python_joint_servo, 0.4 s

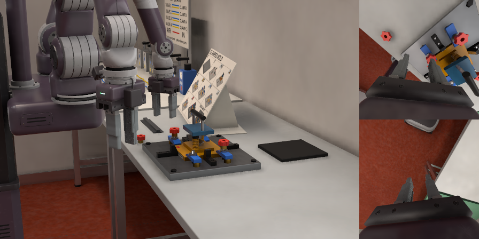R joints 81 8 13 126 0 32 -20, 108 -475 251, 0 0 -100, 87 49 0, 34. L joints -1 20 39 100 2 20 -141, 399 180 129, 1 -1 -100, 64 -77 2, 52. Torso joints 820. Base. Camera -137 -1584 592, 31 92 -26, 95 -32 -1
right.servo_j([1.406, 0.146, 0.231, 2.201, 0.001, 0.557, -0.352])
right.gripper.move(0.034)
left.servo_j([-0.017, 0.350, 0.687, 1.749, 0.027, 0.341, -2.462])
left.gripper.move(0.052)
torso.move(0.820)
base.move(0.000, 0.000, 0.000)

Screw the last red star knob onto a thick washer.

right.servo_j([1.406, 0.145, 0.232, 2.202, 0.001, 0.556, -0.352])
left.servo_j([0.152, 0.365, 0.754, 1.796, 0.023, 0.213, -1.871])
